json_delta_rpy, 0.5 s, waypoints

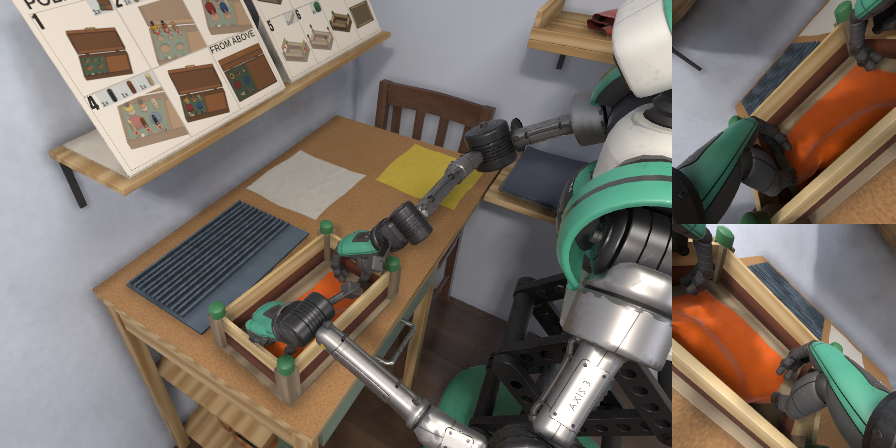R 459 121 858, 2 -1 -100, 100 -5 2, 25, tips 15 27 124, 23 67 125, 6 67 125, -10 41 65, -22 40 59. L 502 330 860, 3 0 -100, -92 39 -3, 25, tips 15 -27 124, 24 -67 126, 6 -67 125, -10 -40 66, -21 -39 59. Base. Camera 177 732 1585, 35 -67 -65, -89 -46 0

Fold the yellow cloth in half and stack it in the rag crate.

{"right": {"position": {"x": -1.0, "y": 0.3, "z": 9.0}, "grip": 0.27, "thumb": {"thumb_x": -0.1, "thumb_y": -0.3, "thumb_z": 0.0}, "index": {"index_x": 0.1, "index_y": 0.0, "index_z": 0.0}, "middle": {"middle_x": 0.0, "middle_y": -0.6, "middle_z": 0.2}, "ring": {"ring_x": 0.0, "ring_y": -1.0, "ring_z": 0.9}, "little": {"little_x": 0.1, "little_y": -0.5, "little_z": 0.3}}, "left": {"position": {"x": -0.2, "y": -0.2, "z": 8.7}, "grip": 0.27, "thumb": {"thumb_x": 0.0, "thumb_y": -0.4, "thumb_z": 0.1}, "index": {"index_x": 0.0, "index_y": 0.1, "index_z": 0.0}, "middle": {"middle_x": 0.0, "middle_y": -0.5, "middle_z": 0.0}, "ring": {"ring_x": 0.0, "ring_y": -0.3, "ring_z": -0.7}, "little": {"little_x": 0.3, "little_y": -0.5, "little_z": 0.1}}, "base": {"forward": -0.2, "left": -0.2, "turn_left": 0.0}}
